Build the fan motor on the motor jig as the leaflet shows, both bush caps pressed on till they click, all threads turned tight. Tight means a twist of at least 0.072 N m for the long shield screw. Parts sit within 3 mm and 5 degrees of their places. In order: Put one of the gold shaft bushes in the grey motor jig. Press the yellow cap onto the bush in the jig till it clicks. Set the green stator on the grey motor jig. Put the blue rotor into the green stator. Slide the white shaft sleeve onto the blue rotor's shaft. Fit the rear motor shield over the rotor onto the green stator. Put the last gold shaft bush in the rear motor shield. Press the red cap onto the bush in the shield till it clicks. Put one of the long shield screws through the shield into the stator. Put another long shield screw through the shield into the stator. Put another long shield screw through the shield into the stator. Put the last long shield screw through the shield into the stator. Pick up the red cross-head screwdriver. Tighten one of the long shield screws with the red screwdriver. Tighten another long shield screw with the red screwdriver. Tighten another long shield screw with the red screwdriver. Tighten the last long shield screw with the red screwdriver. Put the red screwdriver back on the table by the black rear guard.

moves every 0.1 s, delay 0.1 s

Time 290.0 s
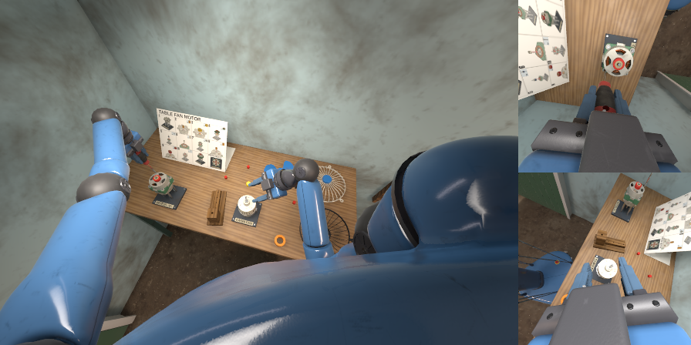C558 R494660327431572505475470592050e547654255 L372667373498600505470504405031e408602299

L500504501500513500500
hold
hold
L500501500500498500500
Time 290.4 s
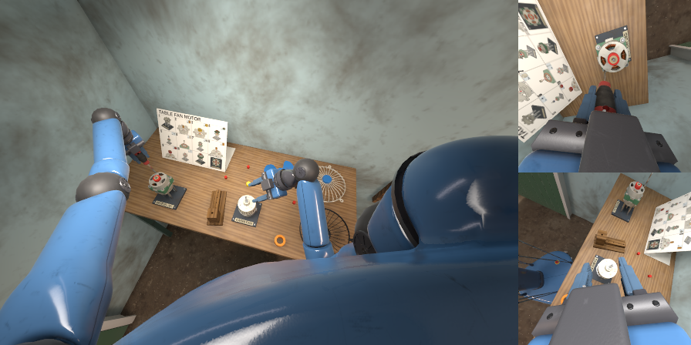C558 R494660327431572505475470592050e547654255 L372667374498600505434502425031e408601300

L501498500501492500500
L501497500501473499500
L500497500501453497500
L500498500502444497500
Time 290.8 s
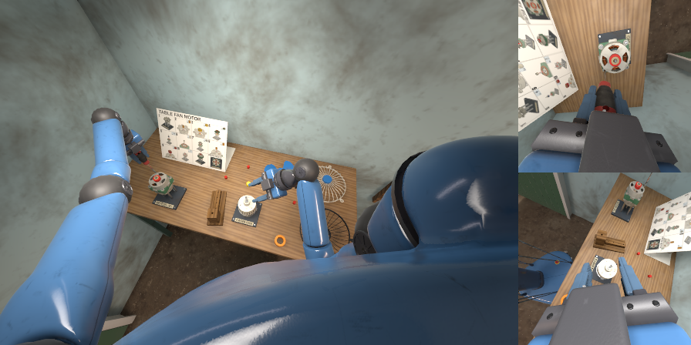C558 R494660327431573505475470592050e548654254 L373667373497600505451503413031e409603298

L500499500502443497500
L501500500501443497500
L500500500501443497500
L500500500501443497500
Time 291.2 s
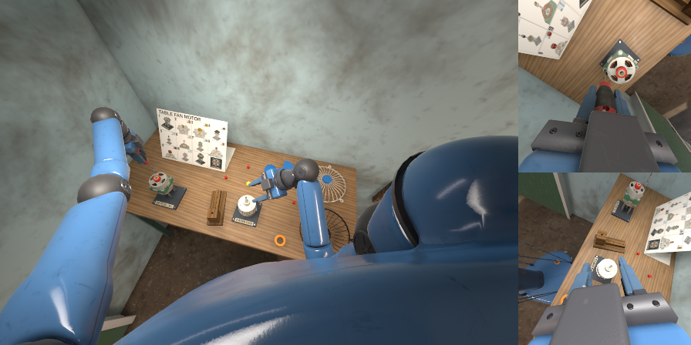C558 R494660327431572505475470592050e547654255 L372667373498600505524506403031e409602299

L500499500502442497500
L500499500502442497500
L500500499502442497500
L500500500502442497500
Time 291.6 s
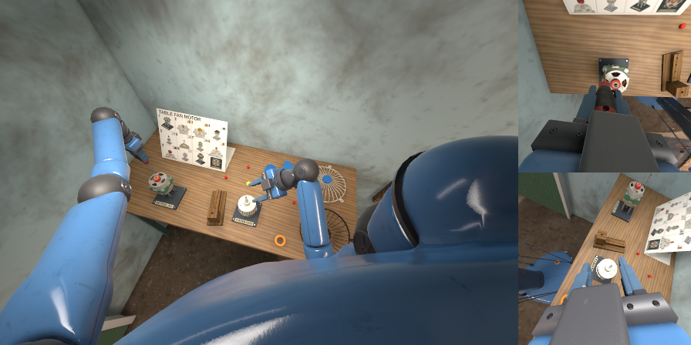C558 R494660327431572505475470592050e547654254 L372667373498600505591504458031e409602299

L500500500501443497500
L500499500501443497500
L500499500502442497500
L500500500502442497500
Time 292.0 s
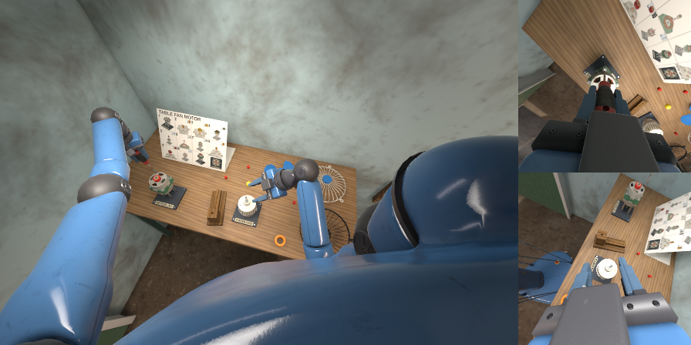C558 R494660327431572505475470592050e547654255 L372667373498600505585499553031e409602299

L500499500501442497500
L500499500502443497500
L500500500502443497500
L500500499501442497500
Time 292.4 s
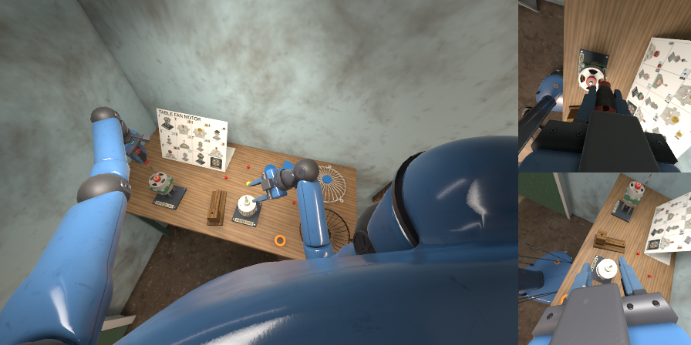C558 R494660327431572505475470592050e547654255 L372667373498600505523496597031e409602299

L500499500501442497500
L501499500502443497500
L500500500502447497500
L500503499501467498500
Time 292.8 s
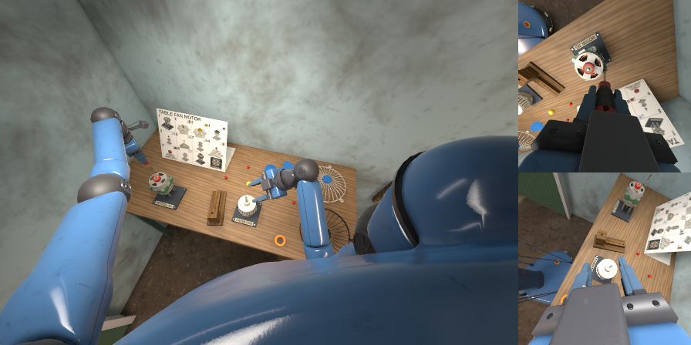C558 R494660327431572505475470592050e547654254 L372667373498600505430494571031e409603298

L500505500500492500500
L500505500499523502500
L500505500499547503500
L500505500499557503500
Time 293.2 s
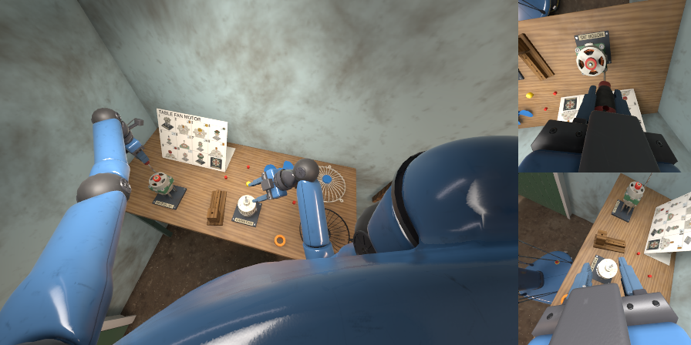C558 R494660328431572505475470592050e547654255 L372667374497600505421495561031e408602299

L499505500498560503500
L499505500498560503500
L499505500498559503500
L500505500499559503500
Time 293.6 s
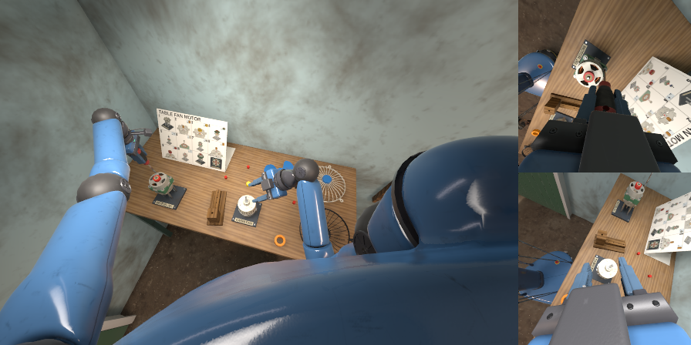C558 R494660328431572505475470592050e547654255 L372667374498600505486494599031e408602299

L500505500499559503500
L500505500499559503500
L499505501498559503500
L499505501498560503500
